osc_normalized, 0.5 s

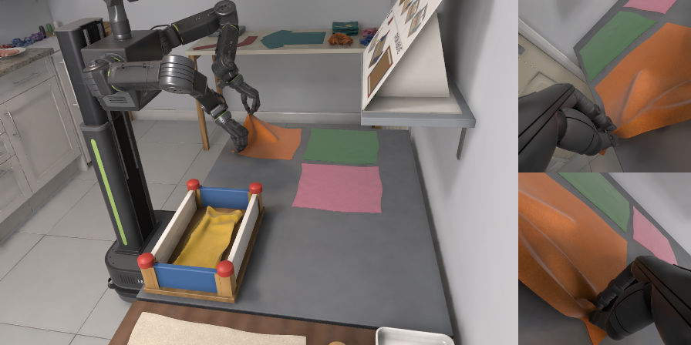R 464 -64 13, 1 -1 -100, 98 -22 1, 0, tips 13 27 103, 17 38 104, 3 37 104, -10 38 102, -23 40 92. L 465 109 82, -1 0 -100, -100 -1 1, 0, tips 13 -33 105, 18 -43 106, 3 -44 105, -10 -39 102, -23 -40 92. Base. Camera 858 -1335 713, -22 83 -52, 97 21 -7

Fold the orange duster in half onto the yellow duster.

[0.000, -0.010, 0.114, 0.010, 0.019, 0.010, 1.00, 0.002, 0.020, -0.007, 0.000, 0.000, 0.000, 0.000, 0.000, 0.000, 0.000, 0.000, 0.000, 0.000, 0.000, 0.000, 0.000, 0.000, 0.000, 0.000, 0.000, 0.000, 1.00, 0.000, 0.000, 0.000, 0.000, 0.000, 0.000, 0.000, 0.000, 0.000, 0.000, 0.000, 0.000, 0.000, 0.000, 0.000, 0.000, 0.000, 0.000]
